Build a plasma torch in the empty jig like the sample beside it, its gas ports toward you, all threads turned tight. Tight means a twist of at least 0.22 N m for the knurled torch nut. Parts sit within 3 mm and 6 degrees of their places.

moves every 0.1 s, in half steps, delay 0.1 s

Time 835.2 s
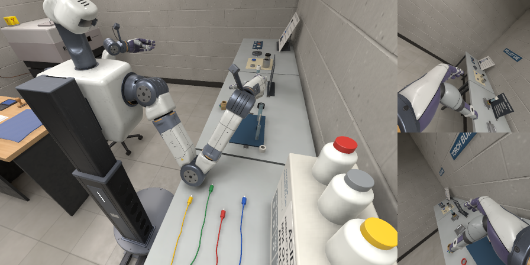C540 R542585429482535592594479526096t515488623i521606624m504606625r487607622l472604602e488647370 L427578549597525503504498400096t515512623i521394624m504394625r487393622l472396602e339635505

hold
R500496500 L500496500
R500484500e500484500 L500484500e500484500
R500468500e498468500 L500468500e500468500
R500454500e502454500 L500452500e500454500
R500444500e508448496 L500444500e504448506
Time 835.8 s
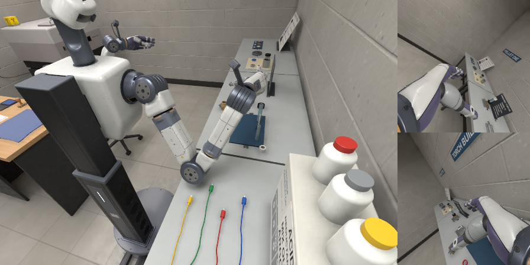C540 R542581429482535592594479526096t515488623i521606624m504606625r487607622l472604602e488644370 L427573549597525503504498400096t515512623i521394624m504394625r487393622l472396602e339632505

R500444500e508448496 L500444500e504448506
R500452500e502454498 L500454500e500454502
R500460500e498458502 L500460500e498458498
R500458500e498458502 L500458500e500458498
R500456500e500456500 L500454500e500456500
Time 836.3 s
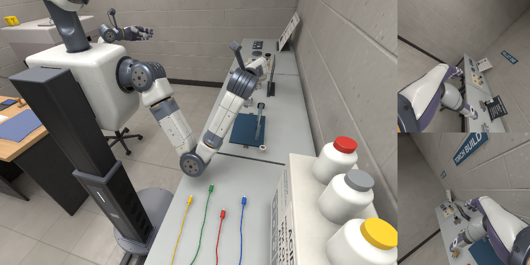C540 R542568429482535592594479526096t515488623i521606624m504606625r487607622l472604602e489632369 L427560549597525503504498400096t515512623i521394624m504394625r487393622l472396602e340620506

R500456500e500456500 L500456500e500456500
R500460500e498458502 L500460500e498458498
R500468500e490464504 L500470500e496464492
R500484500e490478504 L500484500e496480492
hold
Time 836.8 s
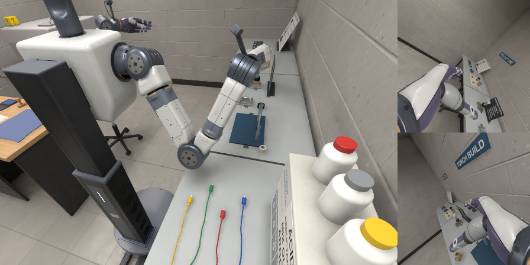C540 R542559429482535592594479526096t515488623i521606624m504606625r487607622l472604602e489621370 L427551549597525503504498400096t515512623i521394624m504394625r487393622l472396602e339609505

hold
hold
hold
hold
B500500499
B500500494
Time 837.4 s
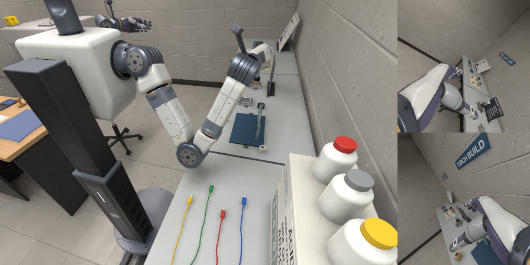C540 R542559429482535592594479526096t515488623i521606624m504606625r487607622l472604602e488620370 L428551549597525503504498400096t515512623i521394624m504394625r487393622l472396602e339608504

B501500487
B502500480
B503500472
B504500464
B504500457
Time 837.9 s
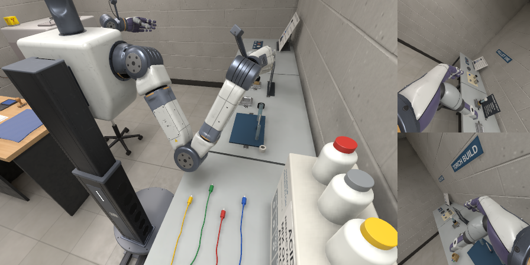C540 R543559421487535593595479521096t515488623i521606624m504606625r487607622l472604602e486620365 L436551548597525497498498400096t515512623i521394624m504394625r487393622l472396602e345608508

B504501451
B505501445
B506500440
B507501435
B507503430
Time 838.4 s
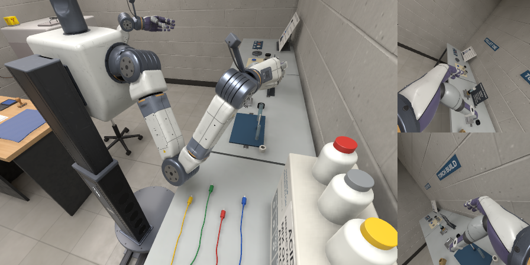C540 R544558395506535594598479502096t515488623i521606624m504606625r487607622l472604602e477620351 L463551539594525479478498402096t515512623i521394624m504394625r487393622l472396602e366608518

B508503426
B508502422
B508503420
B508505418
B508505418
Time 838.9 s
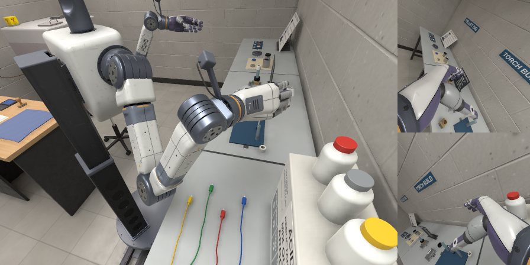C540 R535559358532535588594479474096t515488623i521606624m504606625r487607622l472604602e458620334 L498551519585525453452498412096t515512623i521394624m504394625r487393622l472396602e399608526

B508505418
B507506418
B507506417
B507506420
B506507421
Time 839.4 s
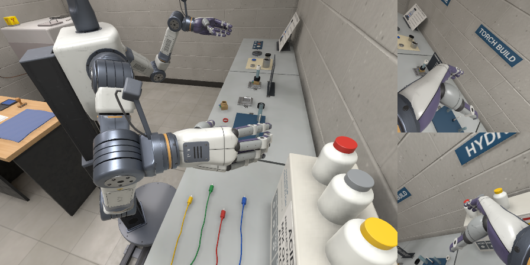C540 R512559323557535574582479447096t515488623i521606624m504606625r487607622l472604602e432620324 L527551488566525429427498432096t515512623i521394624m504394625r487393622l472396602e435608525

B505507425
R498498502 B504506430
B503506433
B503505438
B503505444
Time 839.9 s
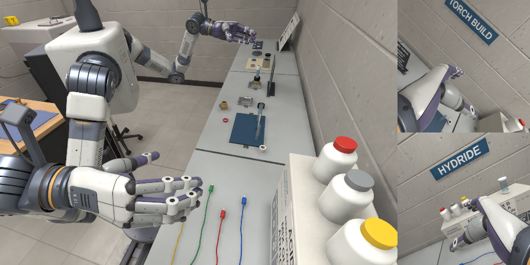C540 R481558299576535555564479426096t515488623i521606624m504606625r487607622l472604602e405620323 L542551453544525413411498455096t515512623i521394624m504394625r487393622l472396602e464608515

B502505450
B501504456
B501503462
B501502469
B500502477
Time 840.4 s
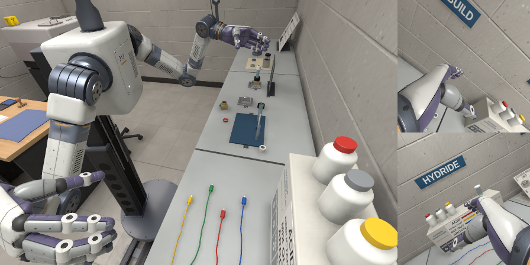C540 R458558288585535540549479416096t515488623i521606624m504606625r487607622l472604602e387620326 L545551429527525407404498472096t515512623i521394624m504394625r487393622l472396602e480608504

B500501485
B501501493
hold
hold
hold
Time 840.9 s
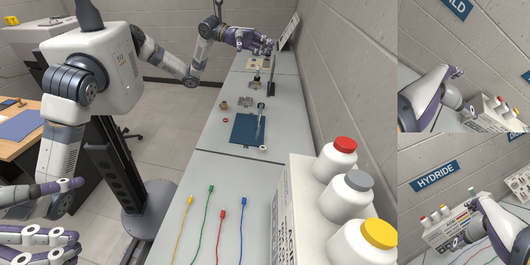C540 R451559286587535536545479413096t515488623i521606624m504606625r487607622l472604602e382620327 L546551422522525406403498476096t515512623i521394624m504394625r487393622l472396602e484608500

hold
hold
hold
hold
Lm500502500
Li498500500m500519499r500511501l500502501
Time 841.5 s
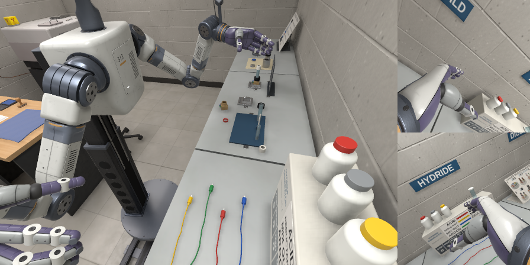C540 R451558286587535536545479413096t515488623i521606624m504606625r487607622l472604602e382620327 L546551423522525406403498476096t515512623i521394624m504394625r487393622l472396602e484608500

Li496500500m500544485r500542494l502524507
Li495500500m502555462r502563467l506554496
Lm502540456r503550448l507561468
Li498500500l505538455
Ll501511465
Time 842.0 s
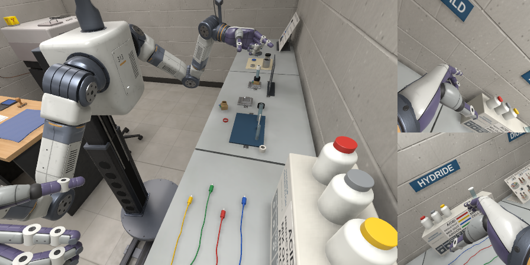C540 R451558286587535536545479413096t515488623i521606624m504606625r487607622l472604602e382620327 L546551422522525406403498476072t515512623i516396624m506455585r490460580l478459586e484608500

Lm500501494l500500486
Lt500499500i500501500m500500495r500500495l500499494
L496510510502496500500t500488501i500511501
L489526523504488502500t500486501i500512501
L484544539506478502500t500485501i500515501
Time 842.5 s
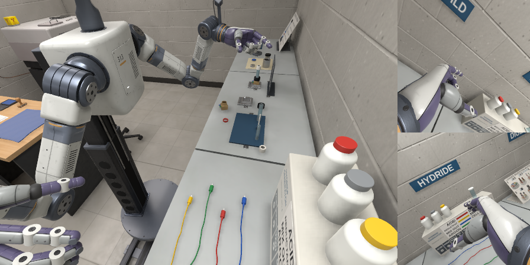C540 R451559286587535536545479413096t515488623i521606624m504606625r487607622l472604602e382620327 L545552424524526406403498475061t515505624i516402625m506456574r490460567l478461560e484609500

L479556551508472502500t500487500i500514500
L477568561510468502500t500487500i500513500
L475574565510466504500t500497500i500502500
L477580567510464506500t500485499i500513499m500500498r500499498l500499498
L481580567510464506500t500497500i500504500m501500500r500499500l501500500e427536528
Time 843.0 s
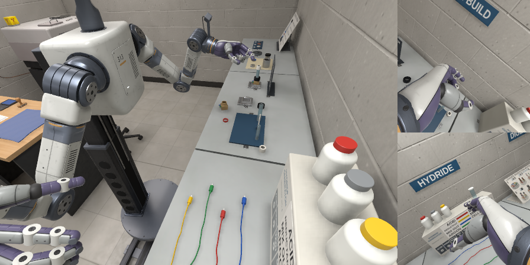C540 R451558286587535536545479413096t515488623i521606624m504606625r487607622l472604602e382620327 L541568438546533418413498450036t515489624i515418625m506456574r490460566l478461560e471618507

L483582565510464506500t500497500m500500501e425532526
L485584565510462506500r500500501l500500501e425530518
L485584563510462508500e425526512
L485582565510462508500e427524508
L481580567510464508500e426520506
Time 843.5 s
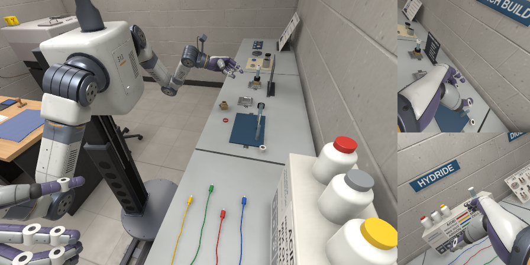C540 R451558286587535536545479413096t515488623i521606624m504606625r487607622l472604602e382620327 L537589456567543439434499425029t515484624i516423625m506456575r490459566l479461560e452626512

L475580569508464510500e426518504
L471576569508462510500e428514502
L467574568508462510500e432510501
L465572568506464510500e434508501
L467574568506464510500e438506499
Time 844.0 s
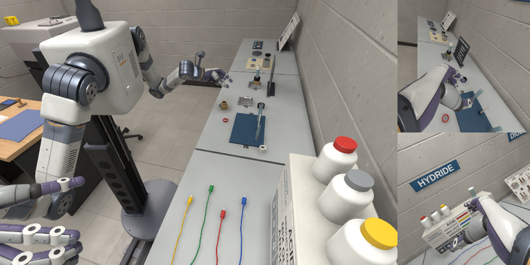C540 R451558286587535536545479413096t515488623i521606624m504606625r487607622l472604602e382620327 L531609474579552466461500408029t515484624i516423625m506456575r490459566l478461560e433630514

L469576569503462512500e446504493
L473576569503462512500e452504490
L475576567503462512500e461504488
L477576567503464512500e469506486
L483572561502466510500e477506485
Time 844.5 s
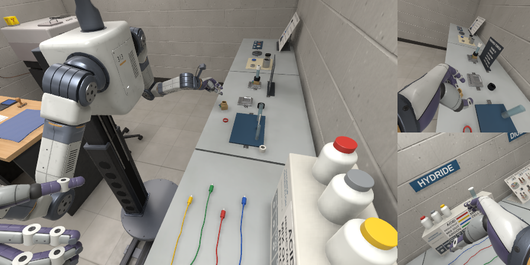C540 R451558286587535536545479413096t515488623i521606624m504606625r487607622l472604602e382620327 L523628493580560494492500400029t515484624i516423625m506456575r490459566l478461560e420631513

L490566550502472508500e487504485
L500558532502482506500e497504488
L513548517e504504492
L516532505e508502494
hold
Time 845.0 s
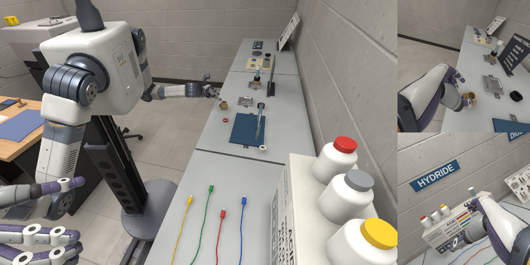C540 R451558286587535536545479413096t515488623i521606624m504606625r487607622l472604602e382620327 L523643503576564508508502400029t515484624i516423625m506456575r490459566l478461560e416632510

hold
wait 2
L502502500
L508510500
L514518501498498500500
L518526501
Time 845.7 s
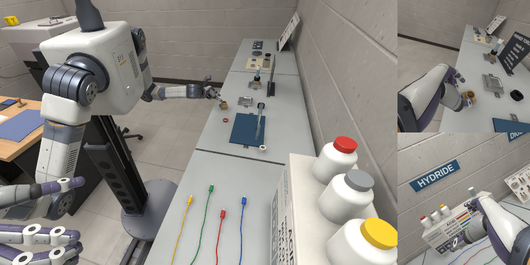C540 R451558286587535536545479413096t515488623i521606624m504606625r487607622l472604602e382620327 L524645503576564507508502400029t515484624i516423625m506456575r490459566l478461560e417632510

L520528501
L518528503
L514524503t500494500i500504500
L512518501
L508512500i500504500
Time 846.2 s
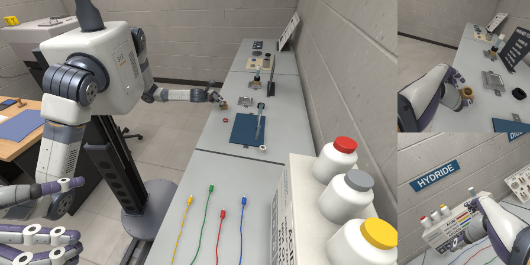C540 R451558286587535536545479413096t515488623i521606624m504606625r487607622l472604602e382620327 L529651503576564508509501400027t515483624i516424625m506456575r490459566l478461560e420633508

L504508500t500495500i500504500
Li499504500
Lt499496500i499504500
Lt500495500i500505500
Lt500495500i500505500
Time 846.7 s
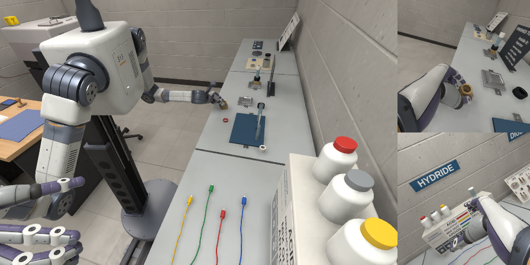C540 R451558286587535536545479413096t515488623i521606624m504606625r487607622l472604602e382620327 L530653503576564507509501400017t515476625i515430625m506457574r490459566l478461560e420633507

Lt500497499i500504499
Lt500491497i501510497m500500498r500500498l501500498
Lt501484495i502516495m500500497r500500497
Lt501483495i502516495m500500497l501500497
L504488500t502483495i502516496m500500497r500500497e508498508
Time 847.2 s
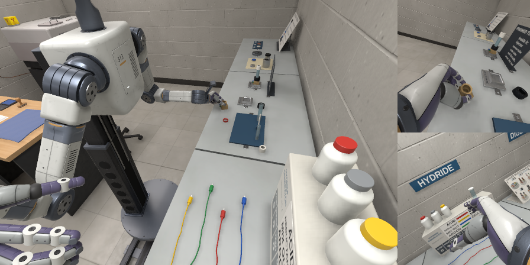C540 R451558286587535536545479413096t515488623i521606624m504606625r487607622l472604602e382620327 L530653503576564507509501400014t515474624i515432625m506456573r490459565l479461558e420633507

L510468502500502500500m500500497r500500497l500500497
L529460513500510500500m500500497r500500497
L559468527500520500500m500500497r500500497l500500498
L586478536500528500500t501484496m500500497r500500497l500499498e551476553
L602480543500532500500e561468561
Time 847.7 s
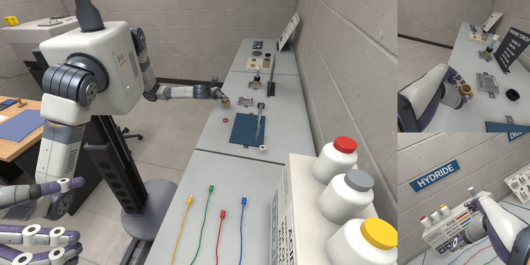C540 R451559286587535536545479413096t515488623i521606624m504606625r487607622l472604602e382620327 L536647505576564502502501400013t515473624i515432625m506456568r491460560l479461555e425632511

L604480545500534500500m500500497r500499498l500499498e561464561
L604480545500536500500e561460557
L596482541500532500500e558460551
L582486534500528498500m500499498r499499499l500499499e552462541
L557502523500520500500
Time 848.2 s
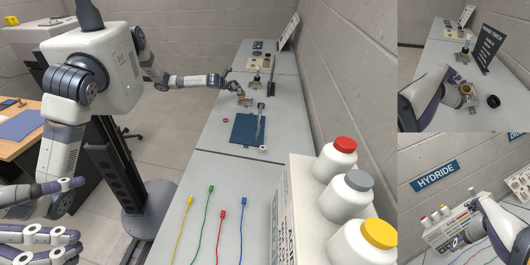C540 R451558286587535536545479413096t515488623i521606624m504606625r487607622l472604602e382620327 L561643515574565481474501403014t515473624i515432625m506456564r491459558l479459552e440623525

L527520511500510500500
L506526504r500499499
L498516500
L500504500
hold
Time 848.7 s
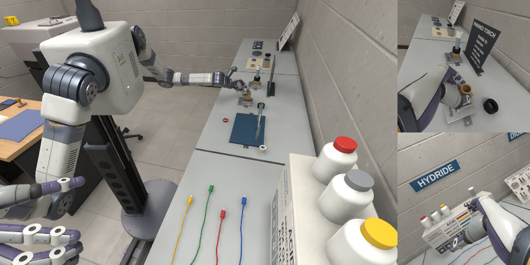C540 R451558286587535536545479413096t515488623i521606624m504606625r487607622l472604602e382620327 L568646518572564474466501406014t515473624i515432625m506455563r490458556l478458551e445620527

hold
hold
L498502496500504498500
L496504494500508496500
L496508494500508496500
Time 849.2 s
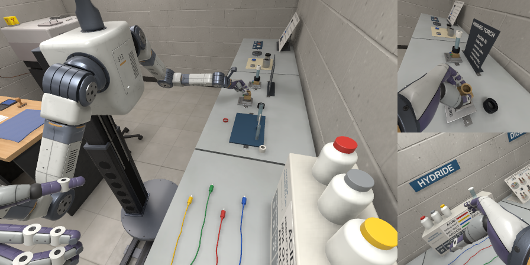C540 R451558286587535536545479413096t515488623i521606624m504606625r487607622l472604602e382620327 L568646517572564473464501407014t515473624i515432625m506455563r490458556l478458551e445620527

L498510498
L500512500
L500512500
L500512500
L500514500
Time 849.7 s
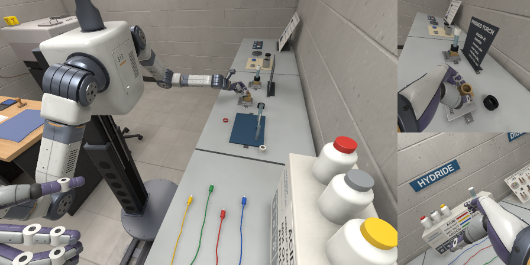C540 R451558286587535536545479413096t515488623i521606624m504606625r487607622l472604602e382620327 L568649517572563471462502408014t515473624i515432625m506455563r490458556l478458551e443621527

L500514500
L500512498
L500500500t499486496i502514496r500499499
Lt499484495i502516495
hold
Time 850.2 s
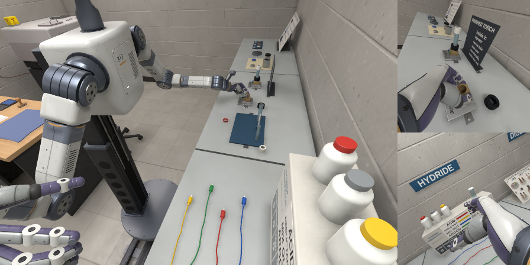C540 R451559286587535536545479413096t515488623i521606624m504606625r487607622l472604602e382620327 L568650517573563472462502408012t517471624i515433625m506455563r490457556l478458551e443621526

hold
hold
hold
Lt500485496
L500500498500500504500t499492498i502509498m500499500l500500499
L502500498502500508500t499491498i502510498
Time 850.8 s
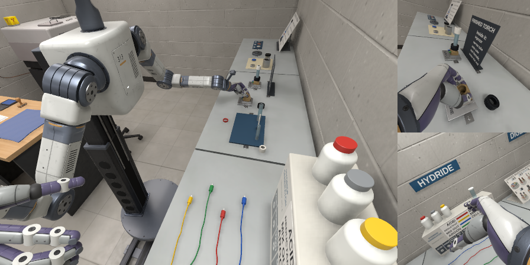C540 R451559286587535536545479413096t515488623i521606624m504606625r487607622l472604602e382620327 L568650517572563472462502407012t517471624i515433625m506455563r490457556l478458551e443621526

L504500498505500512500t499490497i502511497
L506500496507500516500t498492498i501510498
L508500496509498520500t499490497i502511497
L510502496509498522500t499488496i502513496
L510504496509500522500t499486496i502515496
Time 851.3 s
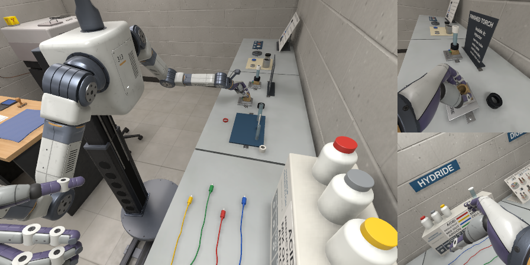C540 R451558286587535536545479413096t515488623i521606624m504606625r487607622l472604602e382620327 L569650516564573476463502407012t517471624i516433625m506455563r490457555l478458550e448620527

L500500500500500500500t500484495i502516495
hold
Lt500484495
hold
hold
hold
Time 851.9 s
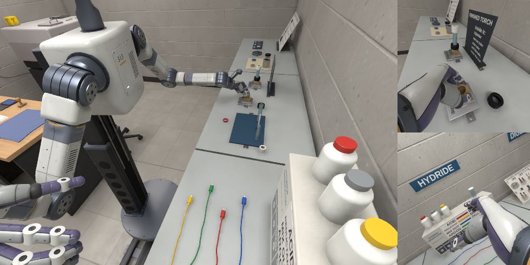C540 R451558286587535536545479413096t515488623i521606624m504606625r487607622l472604602e382620327 L569650516562575477463502407012t517471624i515434625m506455563r490457555l478458550e450619526

hold
Lt500488496i502513496m500501502r500501502l500500501
Lt499498499i501503499m500502506r500502504l501501503
Lt498507500i500494500m500502508r500502508l501502507
Lt498509500i499492500m500501509r500501505l501502505
Lt498510501i499492501
Lt499505500m500500502r500500502l500500502
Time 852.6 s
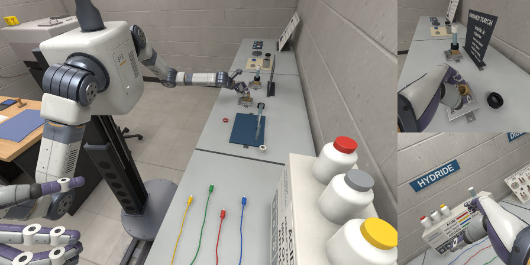C540 R451558286587535536545479413096t515488623i521606624m504606625r487607622l472604602e382620327 L569650516562575477463502407018t516476624i515429625m506457571r490459562l479460556e450619526

Li500499500m500499501l500500502
Lr500500502
L500498500i500501500r500500502l500500502
hold
L496498502498500492500r500501501
L490500506495500482500
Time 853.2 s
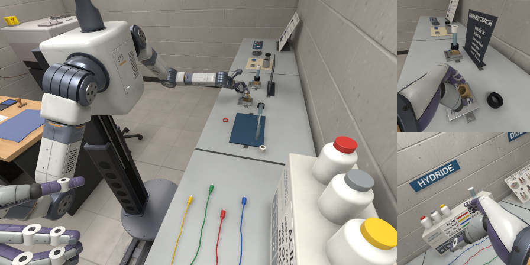C540 R451558286587535536545479413096t515488623i521606624m504606625r487607622l472604602e382620327 L569650516562575477463502407025t515481624i515425626m506456574r490459565l478461559e450619526

L482504509493500478500
L482506509491500476500
L488506505495500482500
L494504502
hold
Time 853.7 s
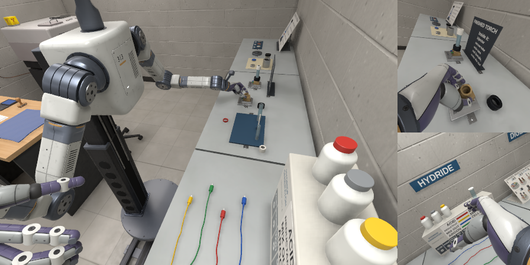C540 R451558286587535536545479413096t515488623i521606624m504606625r487607622l472604602e382620327 L566650518574562473464503407025t515481624i515426626m506456574r490460566l478461560e441622526

hold
hold
L500500502496500500500t500496501i500506500
hold
L502500502496500500500t500495500i500506500
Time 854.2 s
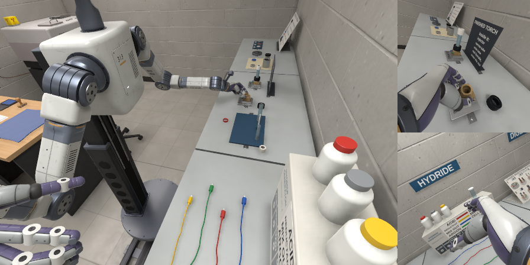C540 R451558286587535536545479413096t515488623i521606624m504606625r487607622l472604602e382620327 L566650518574561473464502407022t515480624i515428626m506456574r490460566l478461560e440623526

Lt500494500i500506500
Lt500499500i500506500
L500500500t500499500i500502500
Lt501489497i501510497m500500499r500500499l501500499
Lt502478494i503519493m500500497r500500497l501500497
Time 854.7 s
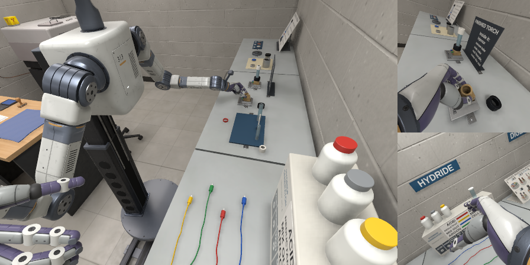C540 R451558286587535536545479413096t515488623i521606624m504606625r487607622l472604602e382620327 L566650518574561472464501407018t515478625i515434626m506456574r490460566l478461560e440622526

Lt503472491i504525490
Lm500500497r500500497l501500497
Li504525491m500500497r500500497l501500498
Lm500500497r500500497l500500498
Lm500500497r500500497l500500498
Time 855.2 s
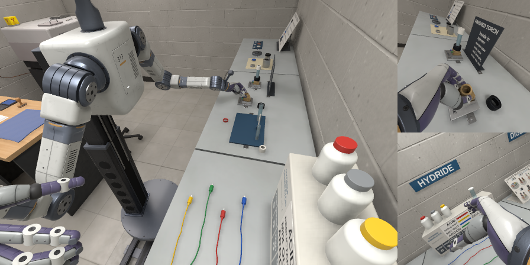C540 R451558286587535536545479413096t515488623i521606624m504606625r487607622l472604602e382620327 L566650518574561472464501407015t515475624i515435625m506456569r490460561l479461556e440622526

L500498500502500502500
L502496500504500506500m500500497r500499497l500499498
L504494498504500510500e517486515
L506494498505502516500m500500497l500499498
L508494498507502518500
